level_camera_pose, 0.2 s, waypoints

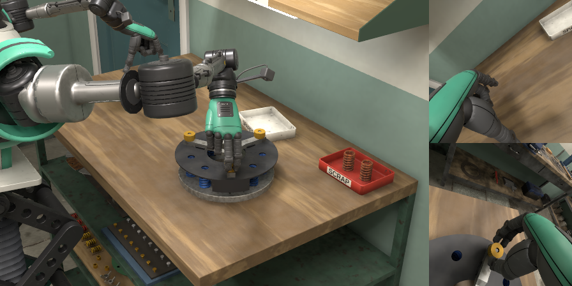R 35 697 1176, -1 100 -2, 7 -2 -100, 24, tips 17 27 124, 24 66 126, 6 66 126, -10 43 56, -22 42 51. L -194 650 1625, 1 100 0, -83 0 -55, 72, tips 16 13 123, 15 -106 124, 6 -43 74, -10 -40 66, -22 -39 59. Base. Camera 796, 0 48 87, 100 0 0
R509674544499600498507498400024t500500500i500500500m500500500r500500500l500500500 L452662656501600500417500445072t500500500i500500500m500500500r500500500l500500500 B500500500

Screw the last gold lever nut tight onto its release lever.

R509675544499600498552499415034t499494500i500508500m500506500r500498503l501498502 L452662656501600499417500445071r500500499l500500499
